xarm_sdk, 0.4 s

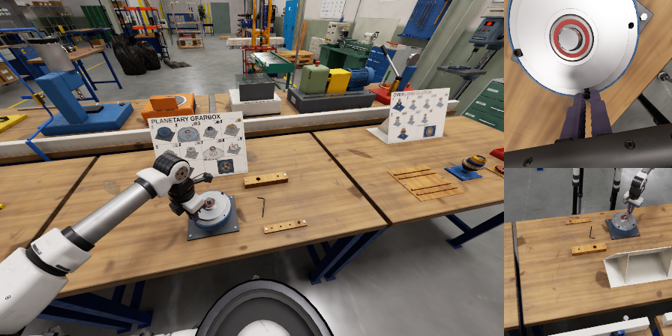R 522 256 99, 0 -1 -100, -41 -91 1, 9. Base. Camera 252 13 607, 72 12 -68, 16 -99 0
arm.set_servo_cartesian([522.1, 255.8, 98.7, 179.7, -0.1, -24.4])
arm.set_gripper_position(68)
base.move(0.0, 0.0, 0.0)

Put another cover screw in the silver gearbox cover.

arm.set_servo_cartesian([522.2, 255.9, 88.6, 179.7, -0.2, -24.4])
arm.set_gripper_position(0)
base.move(0.1, 0.0, 0.0)
